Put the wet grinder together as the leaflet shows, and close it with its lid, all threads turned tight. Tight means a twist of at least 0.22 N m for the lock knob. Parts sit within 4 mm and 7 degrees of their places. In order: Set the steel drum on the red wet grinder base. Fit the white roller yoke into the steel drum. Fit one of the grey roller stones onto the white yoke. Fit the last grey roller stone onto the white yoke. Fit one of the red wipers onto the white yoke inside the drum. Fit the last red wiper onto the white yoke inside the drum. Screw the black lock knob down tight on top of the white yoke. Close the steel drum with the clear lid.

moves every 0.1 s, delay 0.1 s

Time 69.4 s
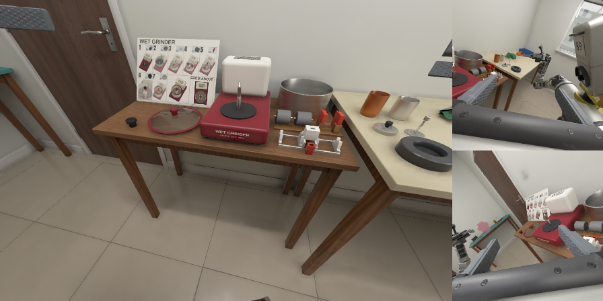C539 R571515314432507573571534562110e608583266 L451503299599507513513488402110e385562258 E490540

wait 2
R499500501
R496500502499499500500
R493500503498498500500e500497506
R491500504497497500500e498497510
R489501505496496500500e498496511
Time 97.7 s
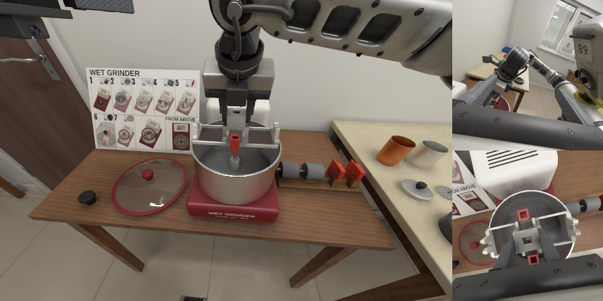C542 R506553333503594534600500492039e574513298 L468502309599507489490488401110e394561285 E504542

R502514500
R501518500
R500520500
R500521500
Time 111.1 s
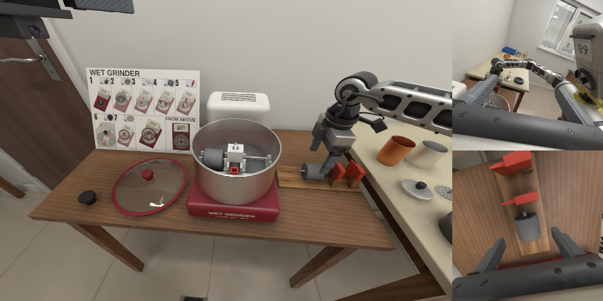C542 R570594340500600500491500400085e610536281 L468502309599507489490488401110e394561285 E504542

R501526500
R500526500
R500521500
R500515500
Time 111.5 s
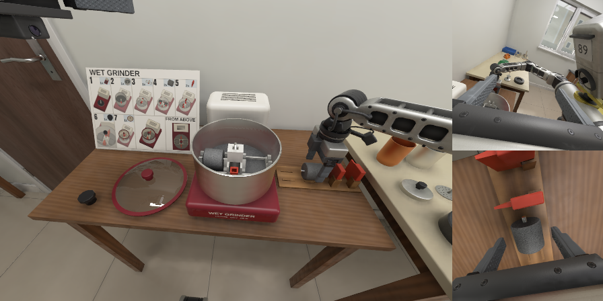C542 R570603340500600500492500400085e610540281 L468502309599507489490488401110e394561285 E504542

R500509500501500500460
R500505500501500500460
R500502500500500500460
R501501501500500500490
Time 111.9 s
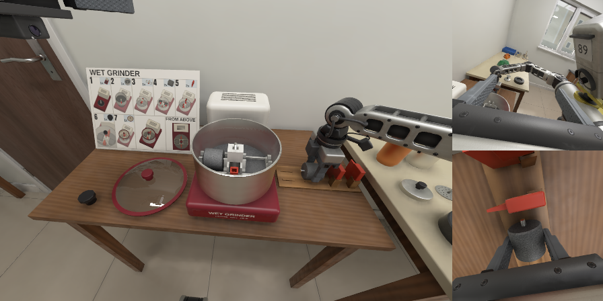C542 R570608340500600501492501400055e610542281 L468502309599507489490489401110e394561285 E504542

R501501500500500500490
R501501500500500500490
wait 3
R500493500
R500483500e502489499
R498463501
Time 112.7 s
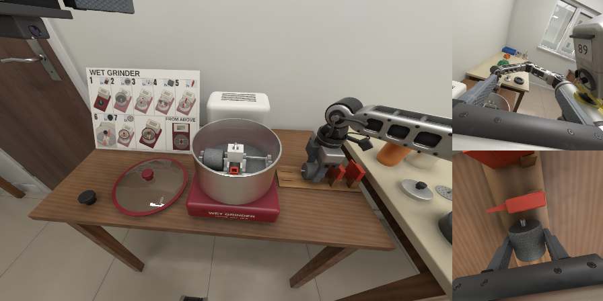C542 R570607340500600500492500400055e610542281 L468502309599507489490488401110e394561285 E504542

R495448500
R489439499
R483439497
R474442495
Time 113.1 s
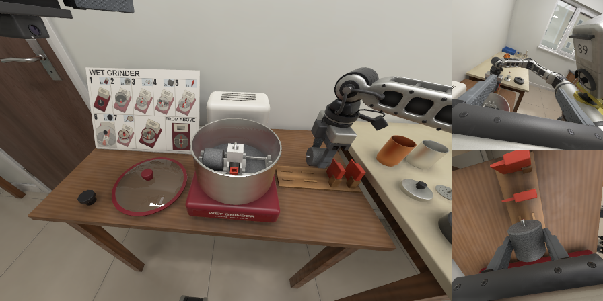C542 R568588340500600500492500400055e610534281 L468502309599507489490488401110e394561285 E504542

R467446494
R459453492
R452459491
R446469490e469477518
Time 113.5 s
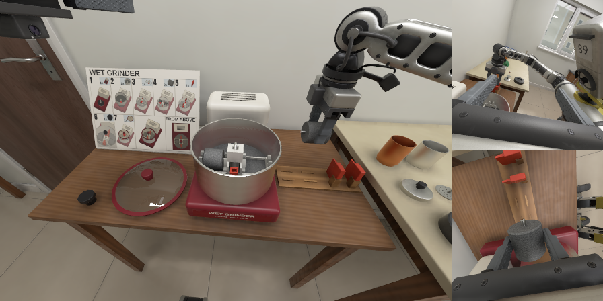C542 R555566338500600500492500400055e603524286 L468502309599507489490488401110e394561285 E504542

R443478490e465472516
R443495490e466482515
R448511491e467496516
R465526494
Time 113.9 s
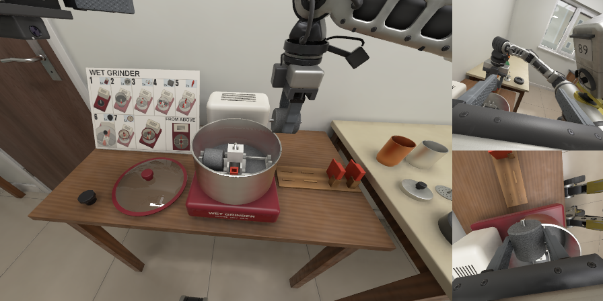C542 R531557333500600500492500400055e590515293 L468502309599507489490488401110e394561285 E504542

R483532497
R495526499
R499516500
R500507500
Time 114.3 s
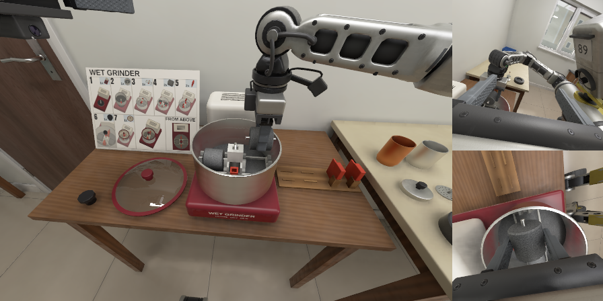C542 R521568331500600500492500400055e584519297 L468502309599507489490488401110e394561284 E504542

hold
hold
hold
R500503500500501500500
R500508500
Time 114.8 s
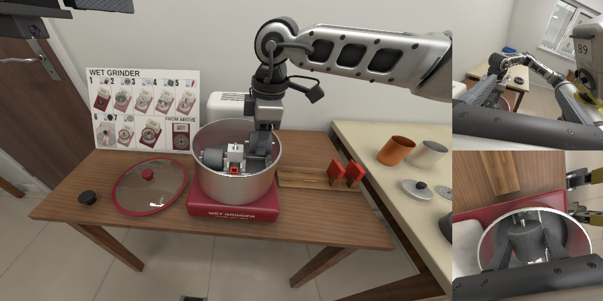C542 R521571331500600500492500400055e584520297 L468502309599507489490488401110e394561285 E504542

R501512500
R500513500500500499500
R500514499
R500514499
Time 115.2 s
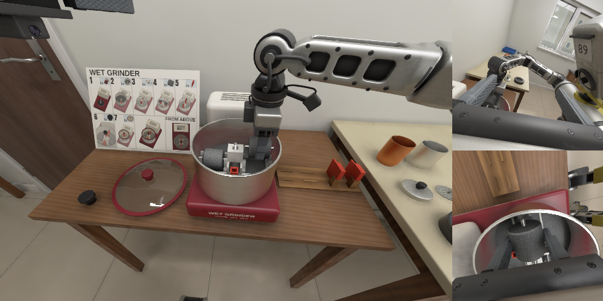C542 R521575332500600500491500400055e584523297 L468502309599507489490488401110e394561285 E504542

R500514500
R500514500
R500514500
R500513500
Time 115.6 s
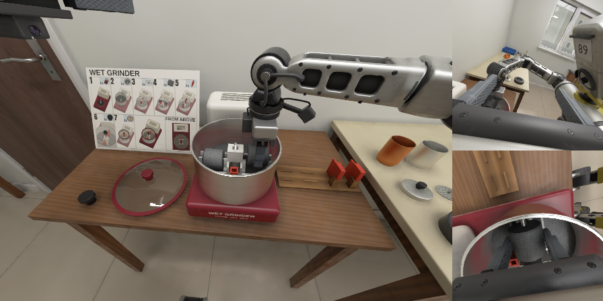C542 R521582331501600500491500400055e584526298 L468502309599507489490488401110e394561284 E504542

R500510500
R500506500
hold
hold
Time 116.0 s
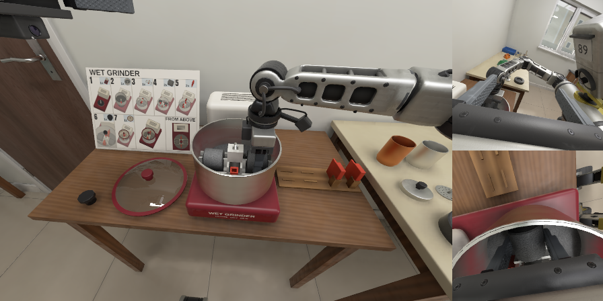C542 R521587331501600500491500400055e585528298 L468502309599507489490488401110e394561284 E504542

R500499500
hold
R500500500500500500519
hold
hold
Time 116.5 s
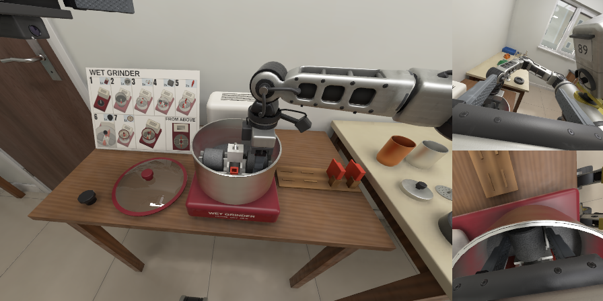C542 R521587331501600500491500400074e585528298 L468502309599507489490488401110e394561285 E504542

hold
R500499500
R500493500
R500485500
R500474500501498500500
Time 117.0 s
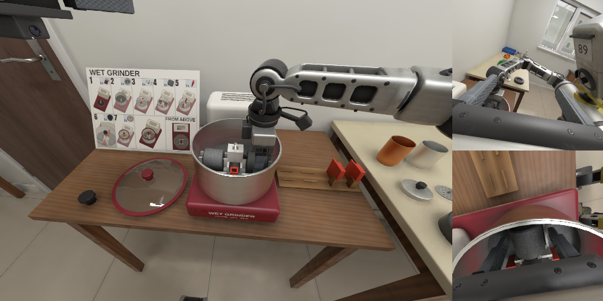C542 R521585332501600500491500400074e585528298 L468502309599507489490488401110e394561285 E504542

R501464500502494500500
R505454501504486499500
R512449502507478498500
R529460504509472497500
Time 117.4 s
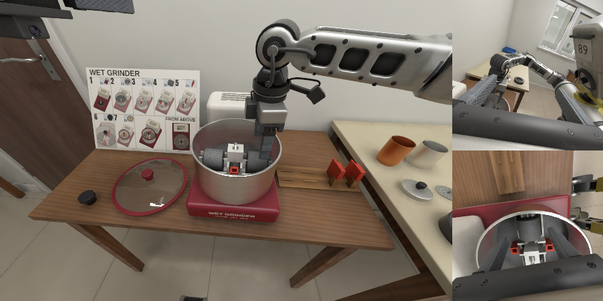C542 R523568332501600505506505400074e585521297 L468502309599507489490488401110e394561285 E504542

R546478505510469496470
R556497506511468494500
R557511505511466492500
R555521505511465490500
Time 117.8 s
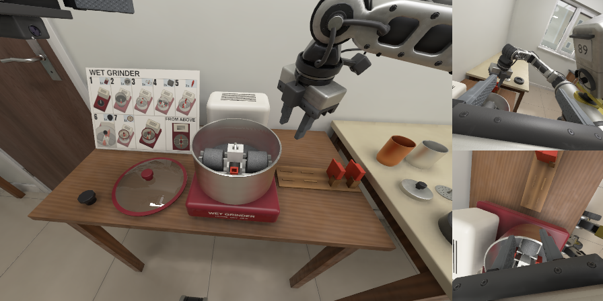C542 R542561334502598521549518415044e600518288 L468502309599507489490488401110e394561285 E504542

R554525505511465488500e539515462
R552528505511466487500
R550529505511468486500
R549531505509471486500
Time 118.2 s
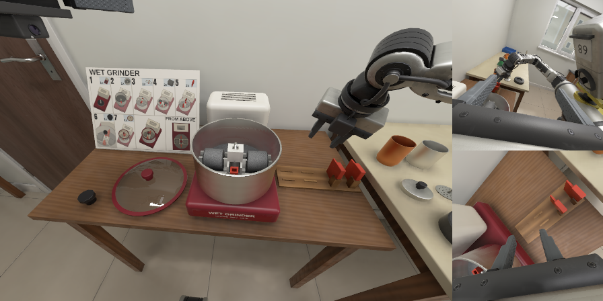C542 R565572336503592538587516453044e617525272 L468502309599507489490488401110e394561285 E504542

R545530504508475487500
R537528503507481489500
R528524502505486492500
R518517501503491495500
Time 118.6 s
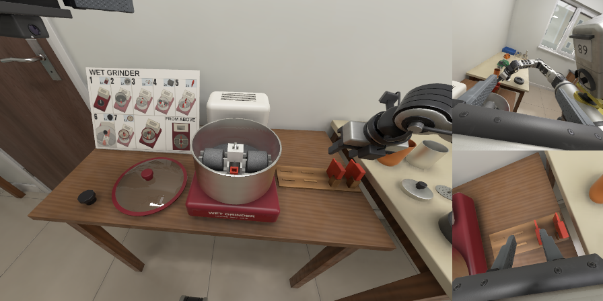C542 R582584338504586550599504485044e626532256 L468502309599507489490488401110e394561285 E504542

R509511500502495497500
R503506500
hold
hold
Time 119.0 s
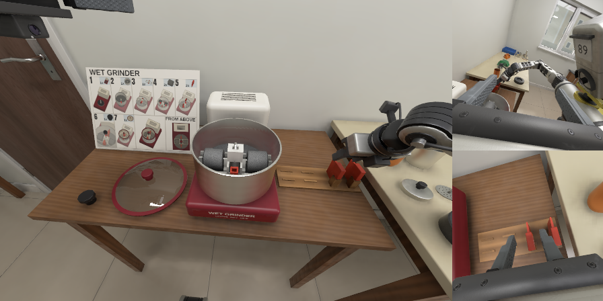C542 R586588338504585552600500492044e627534252 L468502309599507489490488401110e394561285 E504542

hold
R499508500
R499516499
R500524499
R500526499
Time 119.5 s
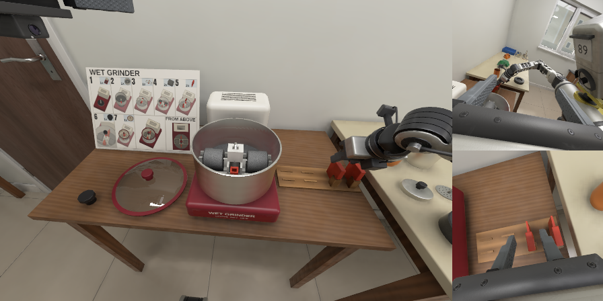C542 R586592338504585552600500492044e627535253 L468502309599507489490488401110e394561285 E504542

R500522498e499502503
R500513499500500500460
R500506500500500500460
R500504499500500500467
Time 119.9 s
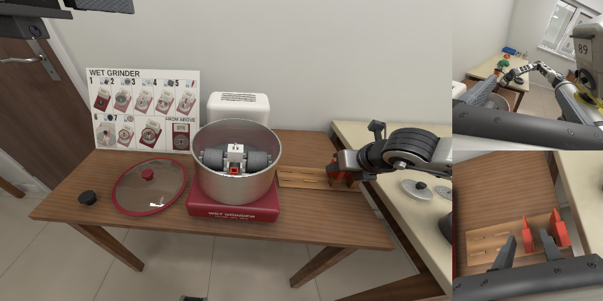C542 R586601338504585552600500492033e627537254 L468502309599507489490488401110e394561284 E504542

hold
hold
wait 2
R500494500
R500485500
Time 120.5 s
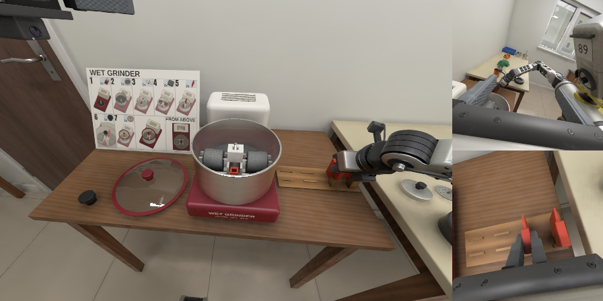C542 R586601338504585553600500492013e627537254 L468502309599507489490488401110e394561285 E504542

R500475501
R498469502
R489462504
R477458505
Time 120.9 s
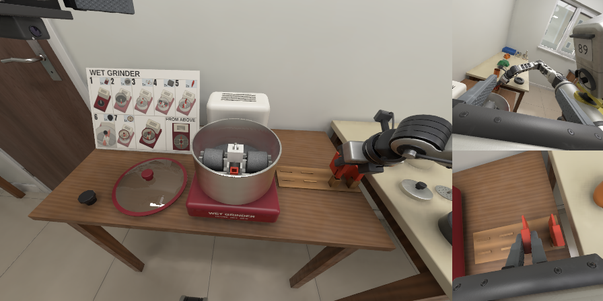C542 R585592338504585552600500492013e627535253 L468502309599507489490488401110e394561285 E504542

R464457506
R455459507501500500500e483480534
R449462507
R447464507501500499500
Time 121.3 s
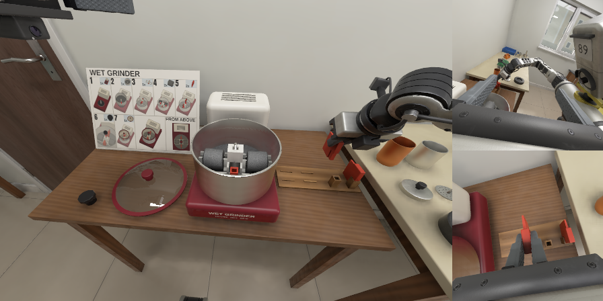C542 R571574340504585553600500492013e623529263 L468502309599507489490488401110e394561285 E504542

R445467508
R444469508502500500500
R442472508
R441475508e455479533
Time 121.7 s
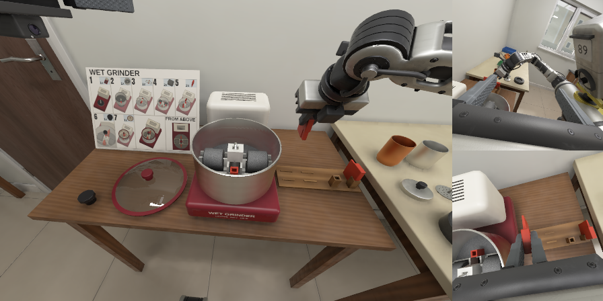C542 R548560343505584554600500492013e609520280 L468502309599507489490488401110e394561285 E504542

R440481508501500500500e450480530
R440488508502500500500e447486527
R442504508e451496523
R449520507502500500500
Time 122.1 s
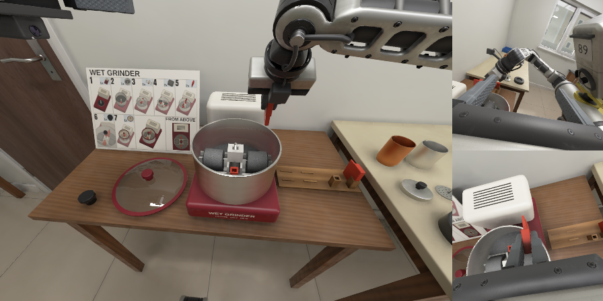C542 R523551347505583555600499491013e588512293 L468502309599507489490488401110e394561285 E504542

R467533504
R485536502
R497529501
R500518500
